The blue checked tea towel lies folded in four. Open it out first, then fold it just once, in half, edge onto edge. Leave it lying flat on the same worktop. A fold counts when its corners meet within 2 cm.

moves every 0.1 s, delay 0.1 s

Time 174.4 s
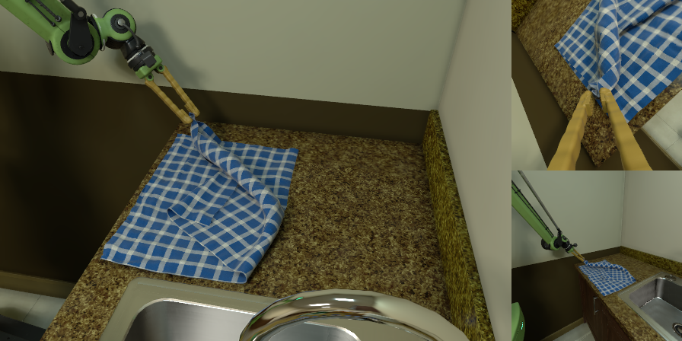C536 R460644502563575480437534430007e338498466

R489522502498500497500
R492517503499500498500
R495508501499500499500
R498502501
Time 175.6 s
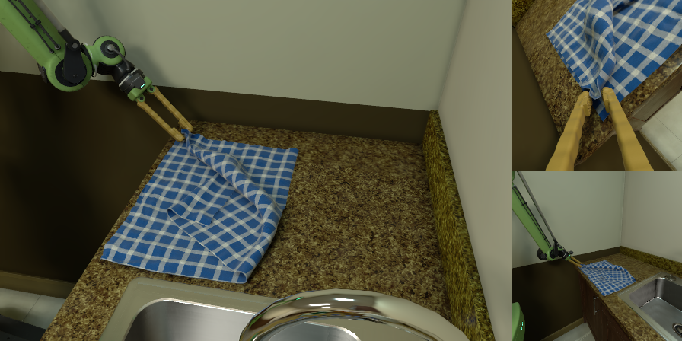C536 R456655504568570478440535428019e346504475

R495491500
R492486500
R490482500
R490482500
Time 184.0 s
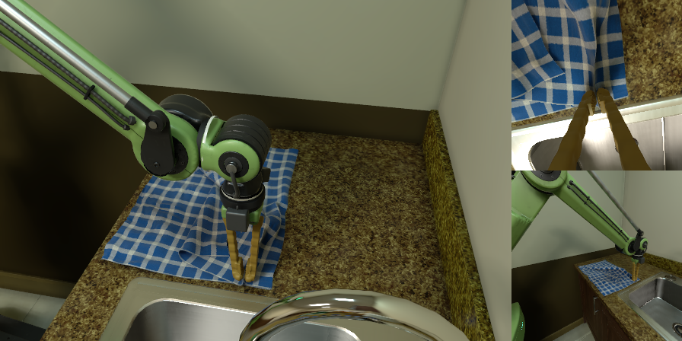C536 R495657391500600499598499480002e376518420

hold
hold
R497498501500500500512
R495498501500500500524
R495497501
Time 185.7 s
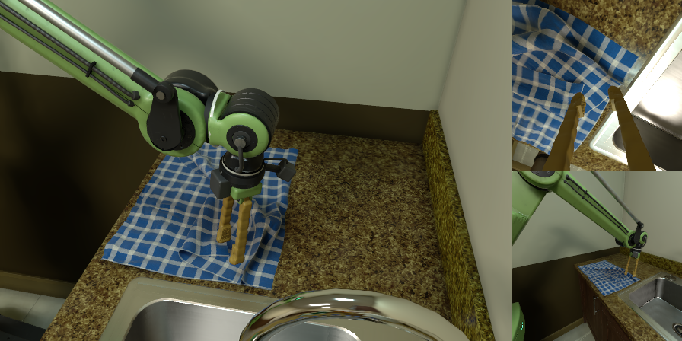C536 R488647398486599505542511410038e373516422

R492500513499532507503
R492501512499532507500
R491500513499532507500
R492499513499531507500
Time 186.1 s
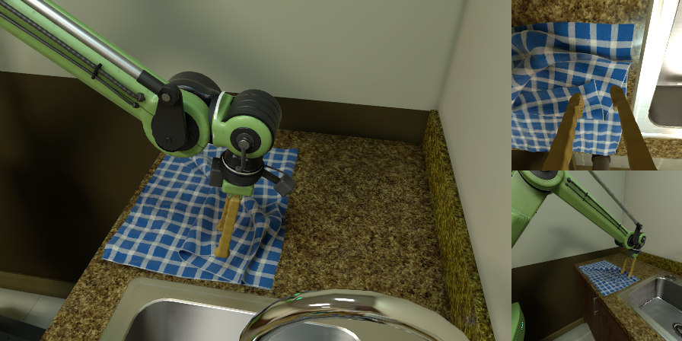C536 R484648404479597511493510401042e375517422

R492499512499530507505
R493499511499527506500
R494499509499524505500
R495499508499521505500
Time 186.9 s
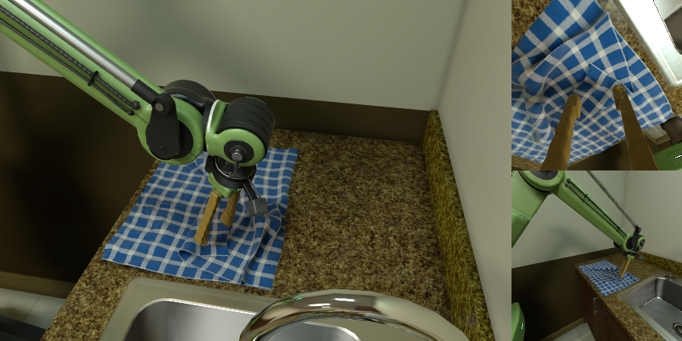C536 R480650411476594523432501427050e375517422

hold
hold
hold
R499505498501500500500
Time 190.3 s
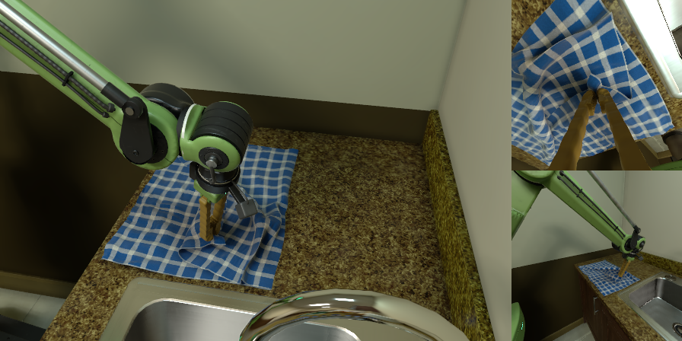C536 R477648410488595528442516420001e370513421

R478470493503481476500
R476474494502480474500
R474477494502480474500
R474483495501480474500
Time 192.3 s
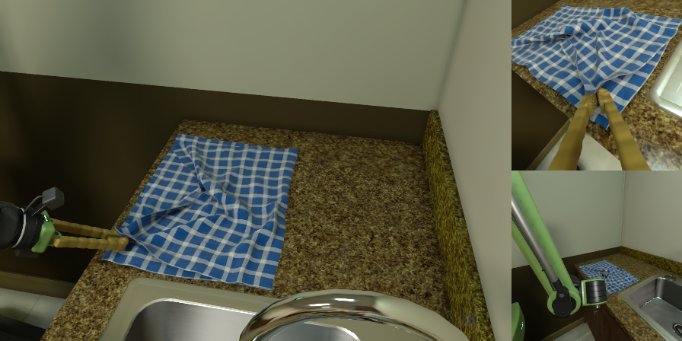C536 R437655410564561546556503417001e343501410

R497500496
R496501491
R495501488
R495500488
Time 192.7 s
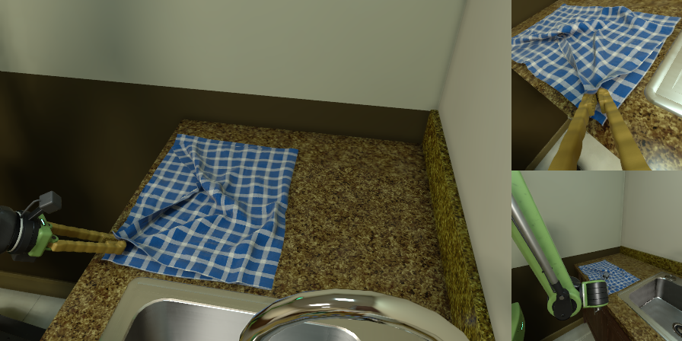C536 R436655407564561546556503417001e344501408

R495500489
R495500491
R496500494
hold
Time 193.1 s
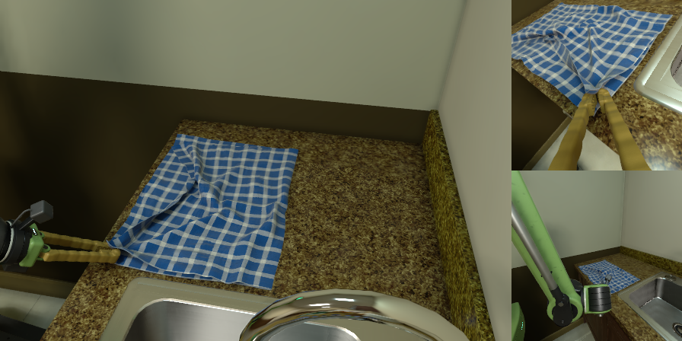C536 R434656403564561546556503417001e343502406

hold
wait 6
R499499500500500500513
R498499500500500500521
R497499499
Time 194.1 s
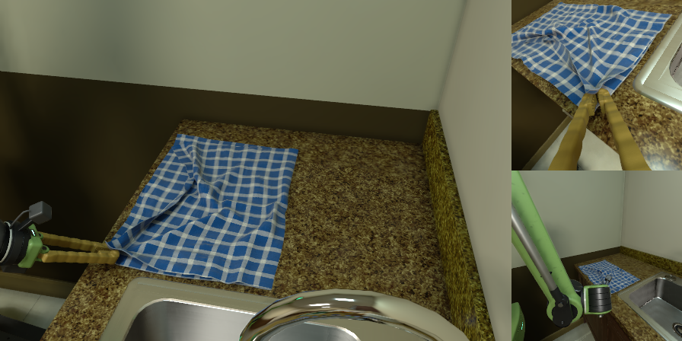C536 R434656403564561546556503417001e343502405

R495499498500500500521
R490498494
R483497490500500500508
R479493488499501502500
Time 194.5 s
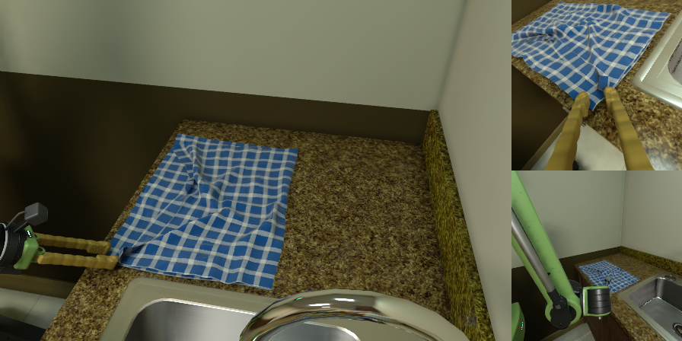C536 R432656401564561546556503417024e342502405

R479488488499502504500
R485481492499502506500
R492476496498503508503
R496478499498503508500
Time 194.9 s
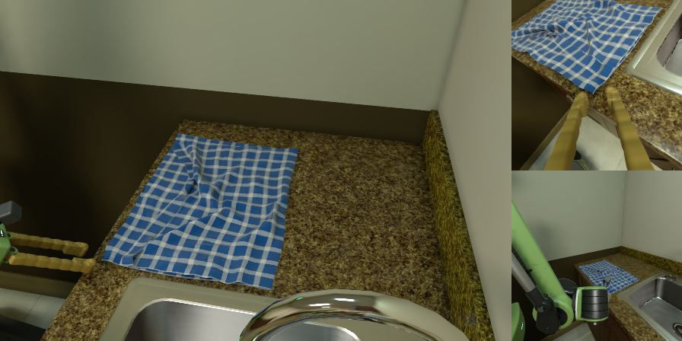C536 R424651396562565544554505416027e332497409

R496482500499503506500
R499490499500502503500
hold
hold
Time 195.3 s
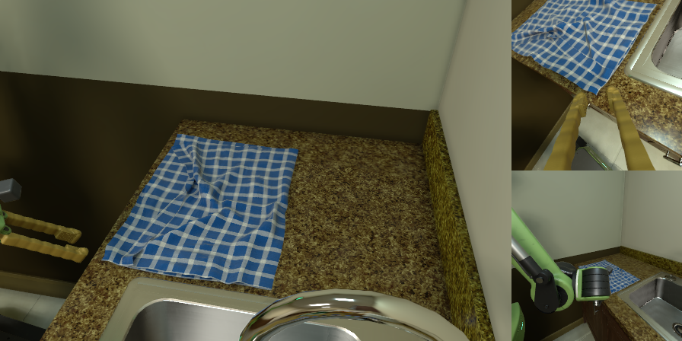C536 R423644396556572541550509414030e321492420

hold
R504497508496497501500
R511495517492494502500
R517493527488491504500
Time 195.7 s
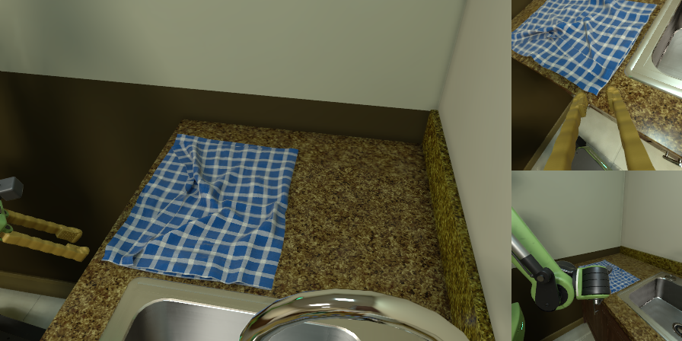C536 R424643397555573540552507415030e320492421

R521492532486489505500
R525493537485487505500
R526495539486486506500
R527497541486485507500
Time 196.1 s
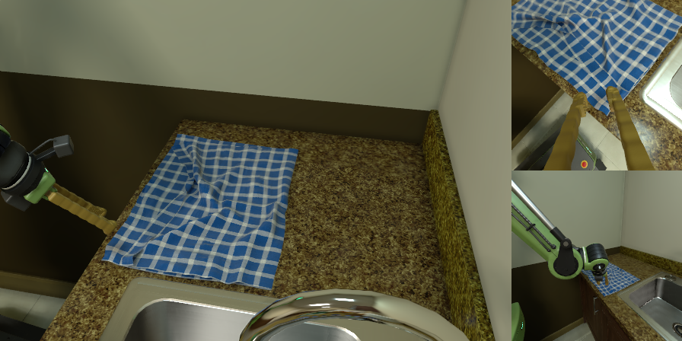C536 R434641411543584532565496424030e316490430

R528499542486483508500
R529500543486483508500
R529502544486483508500
R528504543486482508500
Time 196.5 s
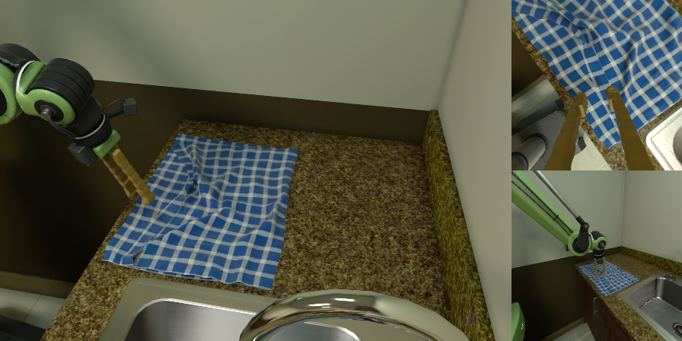C536 R446641429525595520582490444030e323491434

R525507537489484509500
R521509532492486509500
R517510526494488507500
R514509521495490506500
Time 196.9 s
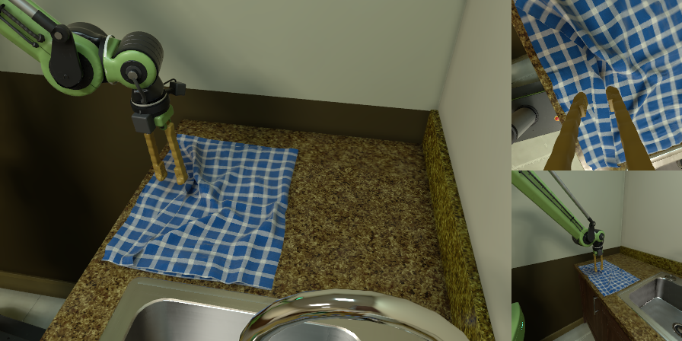C536 R458644445508599506594494467030e340496440

R511507517496492505500
R507505512498495503500
hold
hold
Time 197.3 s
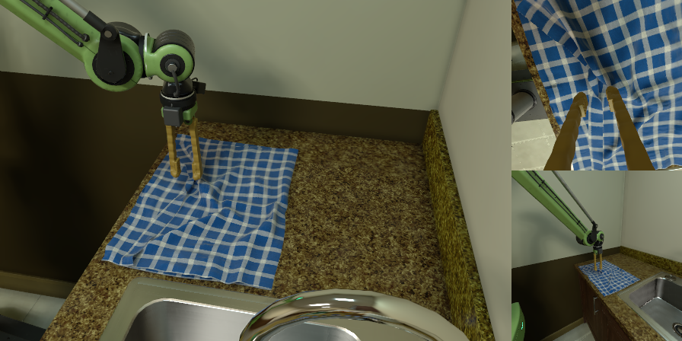C536 R463648453500600500598500479030e350500444

hold
hold
R499499504500505500503
R499499508500511500505
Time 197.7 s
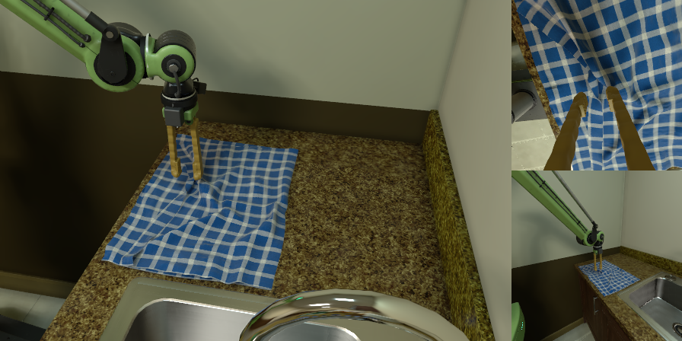C536 R463648453500600501598500479030e350500444

R499500512500516500500
R498501514500520500505
R497501517500525500500
R497501520500528500504
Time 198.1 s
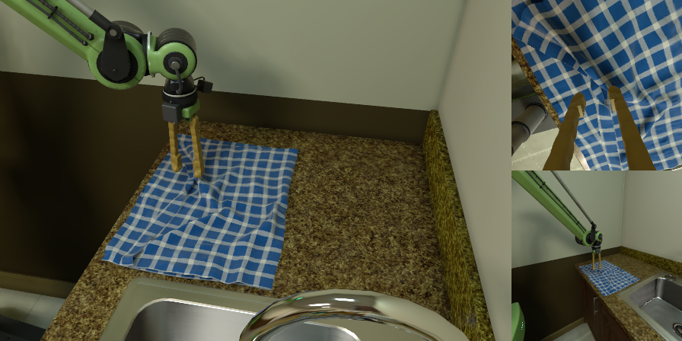C536 R463648457500600500591500458039e351500445

R498501520500529500500
R498501519500528500504
R498501517500525500500
R498501515500521500500
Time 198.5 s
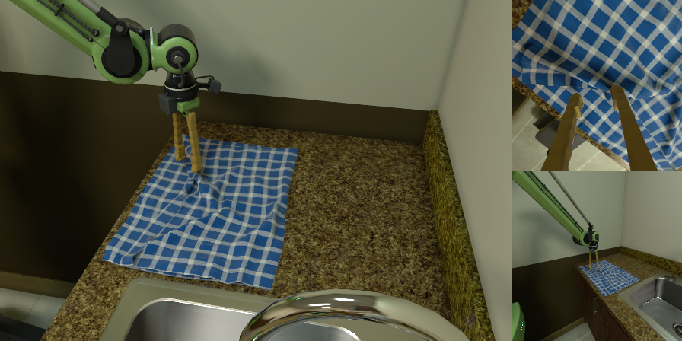C536 R462649466500600500565500424047e351501448

R498500512500518500500
R498500510501516500503
R498500508501513500500
R499500507500509500500
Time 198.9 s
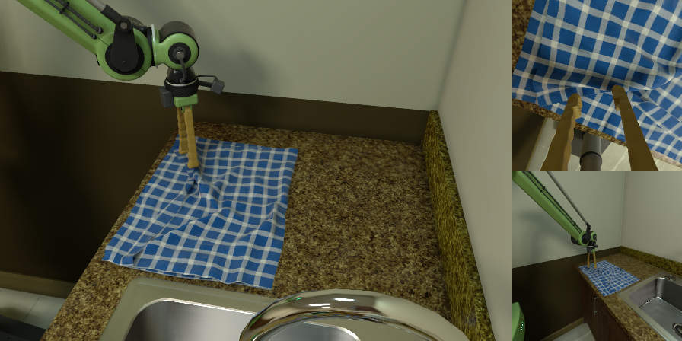C536 R462650471500600500540500408050e352501450

R499499504500505500500
hold
hold
hold
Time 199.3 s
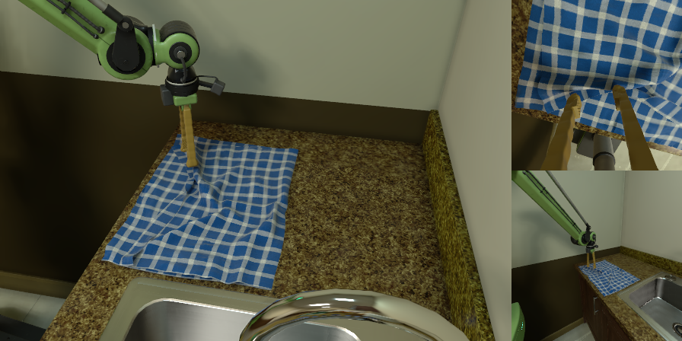C536 R462650473500600500531500405050e352501451

R497503504500497499497
R495508508500494499496
R495510509500494500500
R496510506500495500500
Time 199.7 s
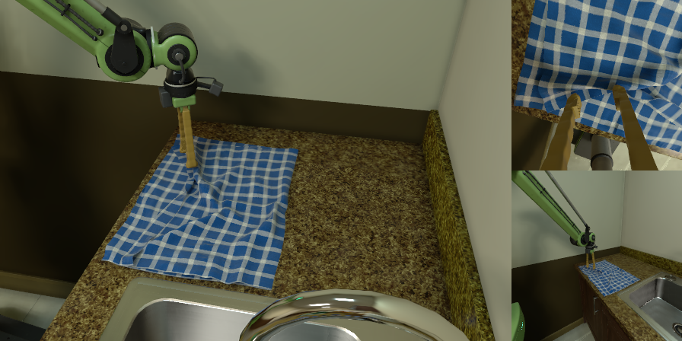C536 R461652474501600500536500407049e352502452

R497509503
R498506502500499500500
R499503501
hold
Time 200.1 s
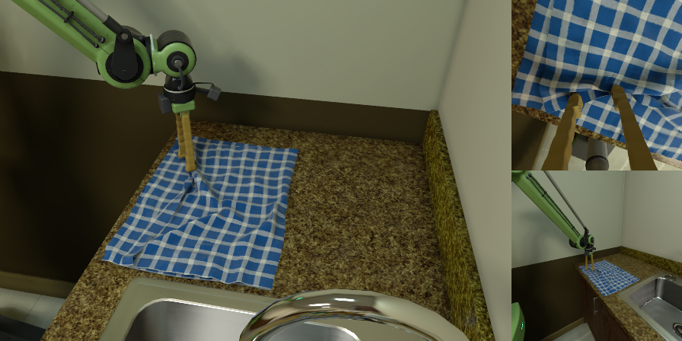C536 R460656476500600500540500408046e355503453

R499499500
hold
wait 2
R499500500
R499501500500500500491
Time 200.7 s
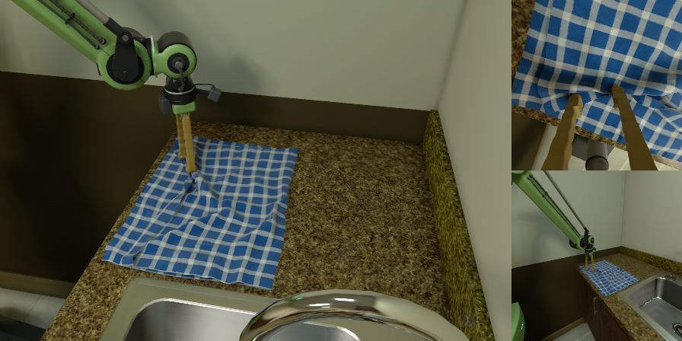C536 R460657476500600500540500408046e355503453

R499501501
R499499502500500500490
R499498502500500500490
R498499502500500500490
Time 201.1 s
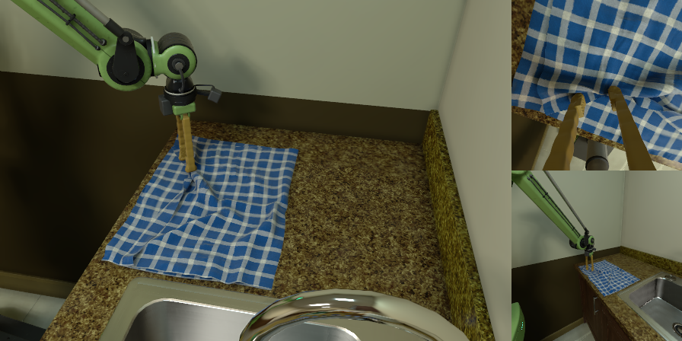C536 R460657476500600500540500408034e356503453

R498499502500500500490
R498499502500500500490
R499499502500500500490
R499499502500500500490
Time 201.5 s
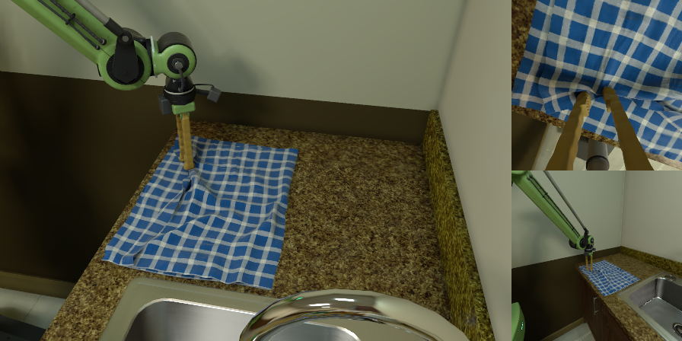C536 R459657477500600500540500408018e355503453

R499499502500500499493
R498499502500500499495
R498499502500500500500
hold
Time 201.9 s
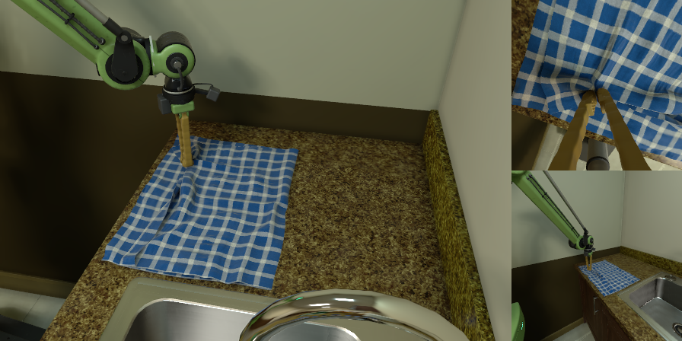C536 R459657477501600500540500408001e355503453

hold
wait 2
R498492499500506500500
R496484498500512500500
R492481498500516500500
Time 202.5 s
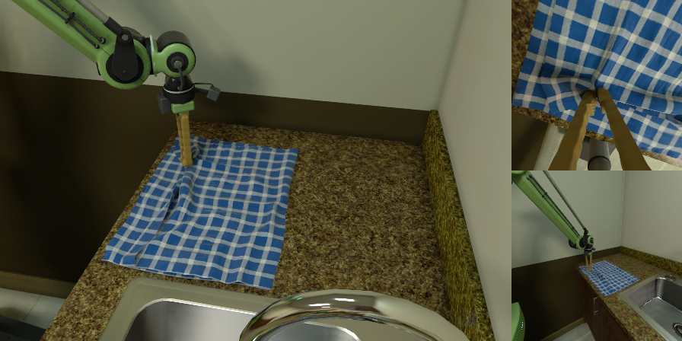C536 R459656477500600500537500407001e354503453

R489482499500519500500
R488484501500520500500
R488487502500517500500
R493493501500510500500
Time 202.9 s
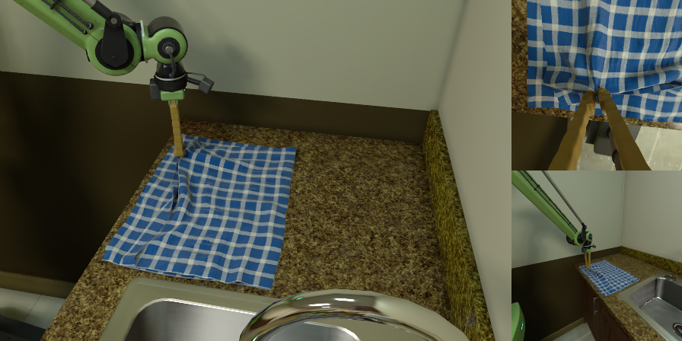C536 R455649477500600500510500401001e347499452

R497497500
hold
R499499501
hold
hold
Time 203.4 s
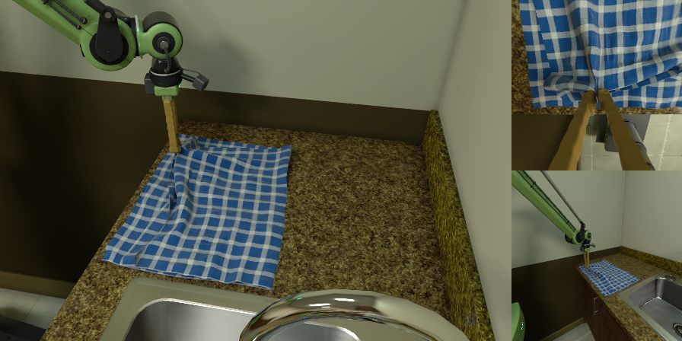C536 R454647477500600500501500400001e345498451

hold
R506503500
R513508499
R515513499
R512514499
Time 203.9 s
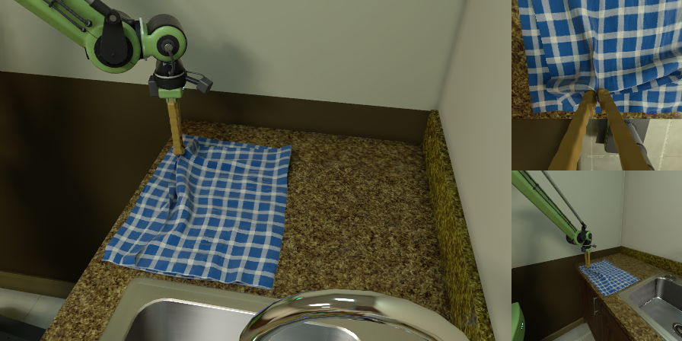C536 R457649477500600500501500400001e348500452

R508515500
R505514501
R502508501
hold
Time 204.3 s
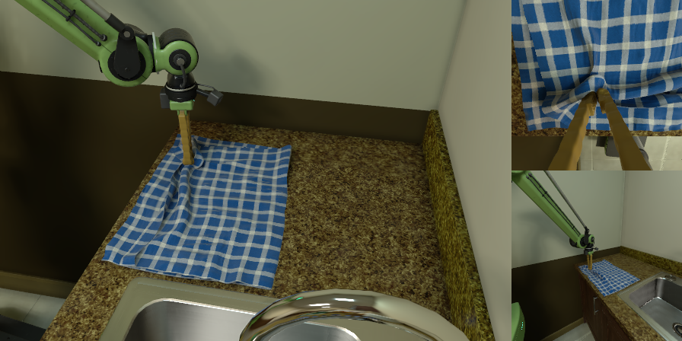C536 R461656476500600500501500400001e355503453

hold
hold
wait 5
R498499501500500500513
R496498501500500500525
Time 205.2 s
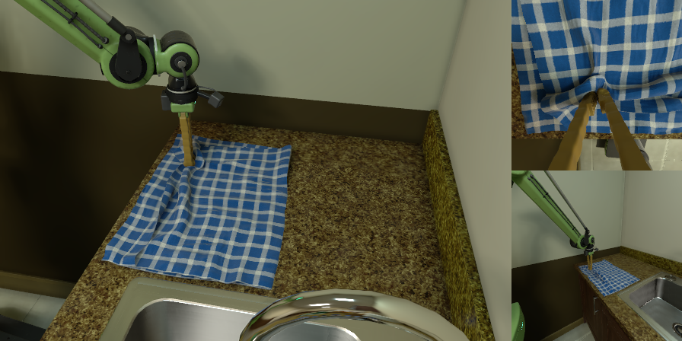C536 R461657476500600500501500400001e356504453

R494497501
R494494501
R495486502500498500500
R496479501500495500526
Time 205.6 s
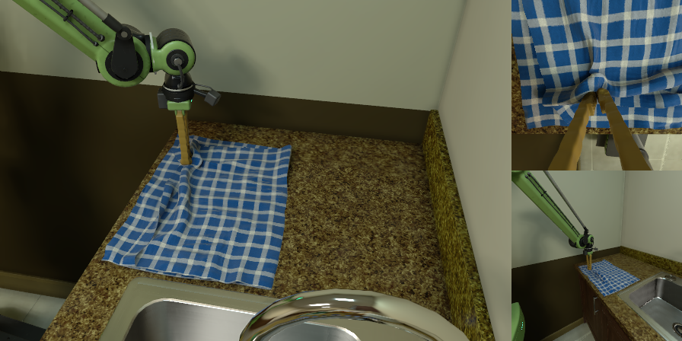C536 R459655477500600500502500400003e354503453

R496477495500489499500
R495481489500483499514
R494489481500475500500
R494496475499469500500
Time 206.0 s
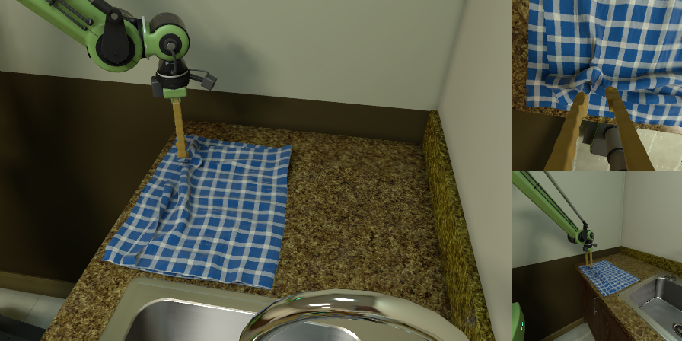C536 R457646473501600500522500403028e347499451

R494499472499466500500
R493499472499466500500
R494499474500467500500
R494499474500467500500
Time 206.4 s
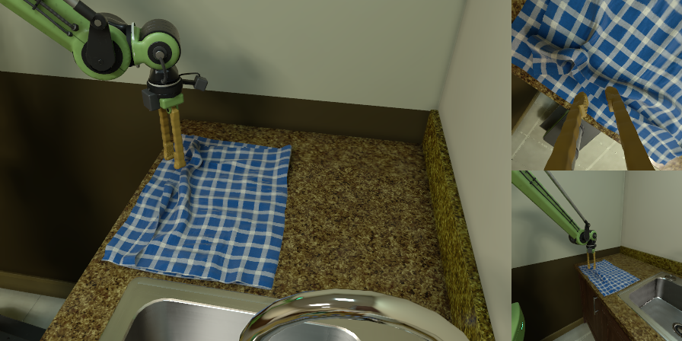C536 R455646461500600500567500426028e344497447

R494499477499470500500
R495499479499474500503
R496499482499478500500
R496499485499481500500
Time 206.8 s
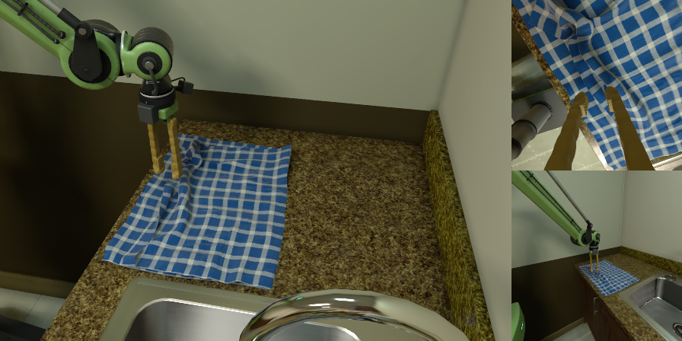C536 R453646451500600501592500460028e342497443

R496499489499485500500
R497499492499490500500
R499499496500495500500
R499499500500498500500
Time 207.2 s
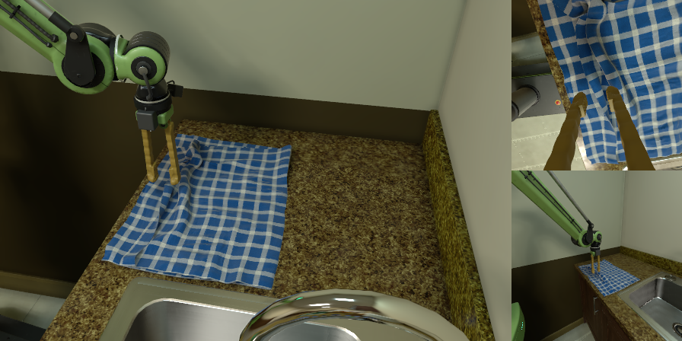C536 R452646446500600500598500480031e341496442

hold
hold
R499506498
R499514496500500501500
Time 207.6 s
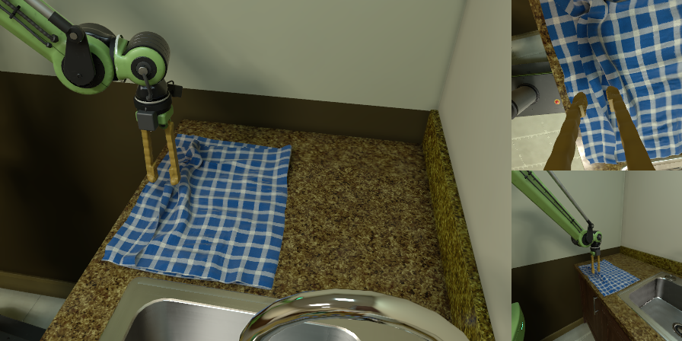C536 R452647446500600500598500480031e341496441

R499518496500501502500
R498516497500501503500
R498513498
R499509499
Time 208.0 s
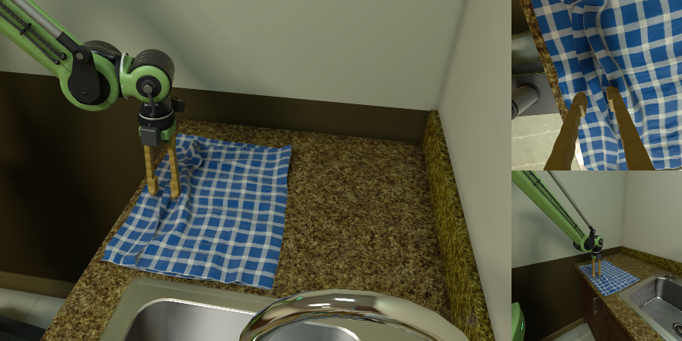C536 R452655445497600500598503480031e348499441

R499504500
hold
hold
R499500501
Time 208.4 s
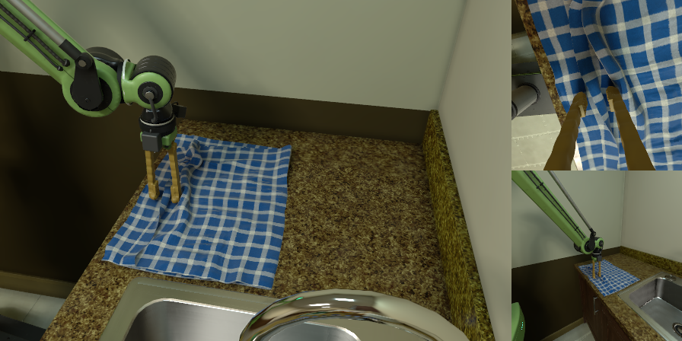C536 R452657444497600500598503480031e350500441

R498501501
R494501501
R489500502
R487499503
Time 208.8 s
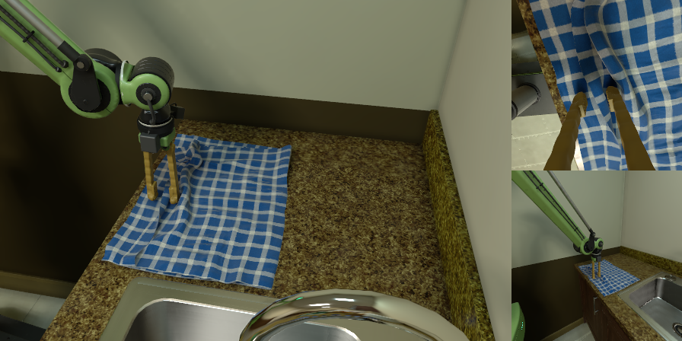C536 R450657445497600500598503480031e350500441

R487499503
R487499503
R488498503
R492498502
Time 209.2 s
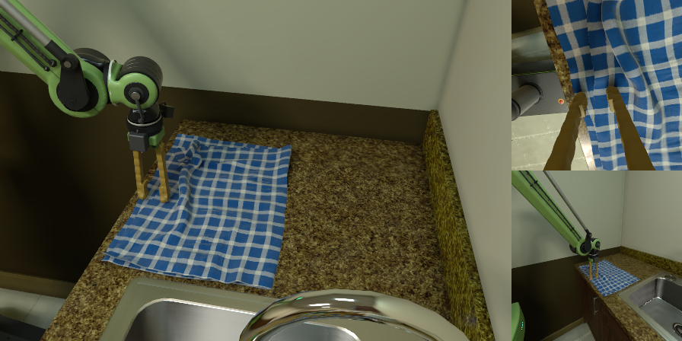C536 R445657446497600500598503480031e347498442

hold
hold
hold
R499499501
R498500501
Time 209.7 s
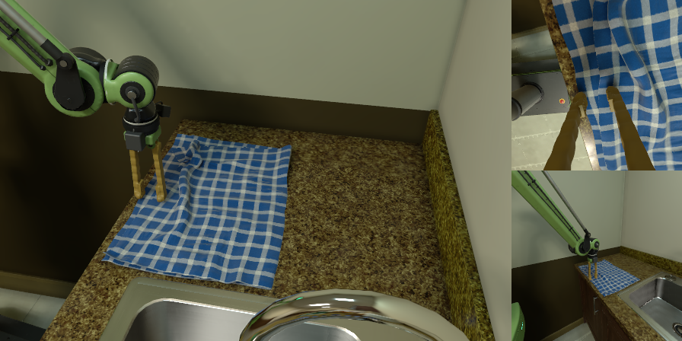C536 R444657446497600500598503480031e345498442

R495500502
R492499503
R490499503
R489499503
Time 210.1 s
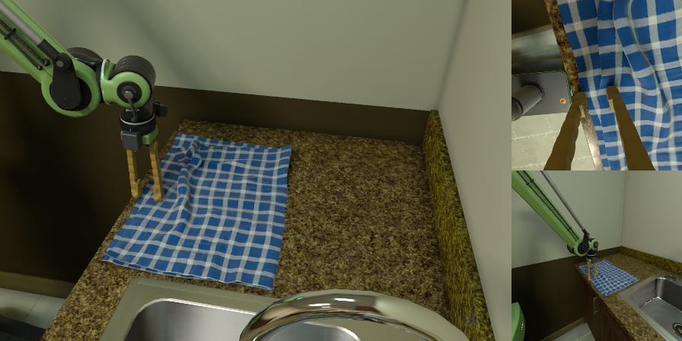C536 R441658447497600500598503480031e344497442

R489499503
R490499503
hold
hold
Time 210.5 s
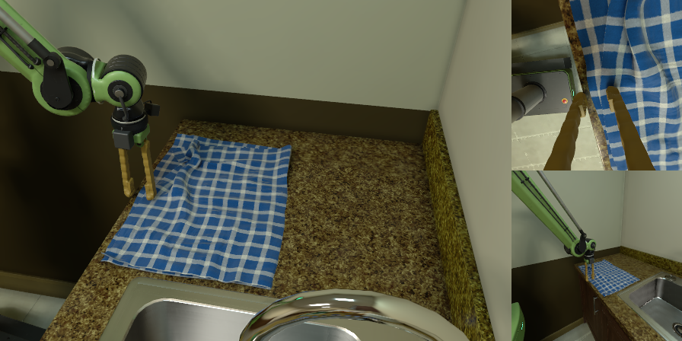C536 R437658448497600500598503480031e342496442

hold
hold
hold
R500489501
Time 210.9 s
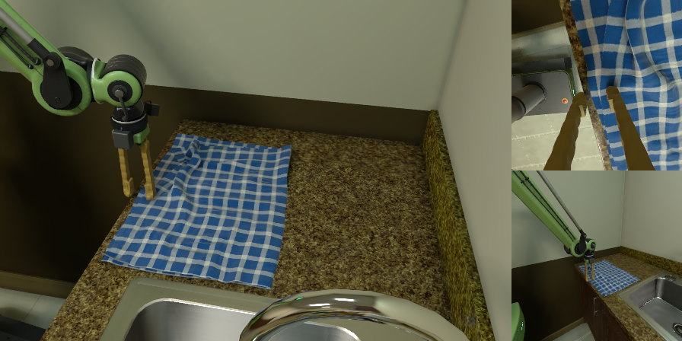C536 R437658448497600500598503480031e342496442

R502480502500501500497
R508477507500505499500
R519480513500510499495
R532486522500516499500
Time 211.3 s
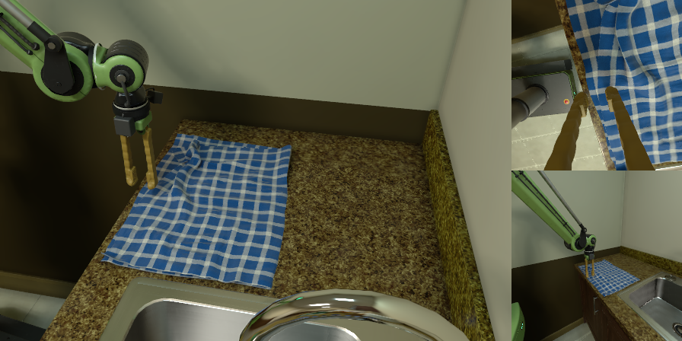C536 R441650450497600500597503474026e337495442

R542493529500520499497
R547497532500523499500
R548497532500523499497
R547496532500523499500
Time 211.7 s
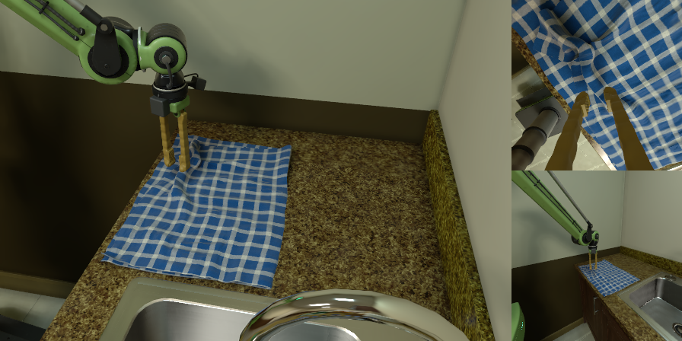C536 R459647462498600500584502446021e347499446

R547497532500524499497
R546498531500523498500
R543499529500521498500
R537503526500517498500
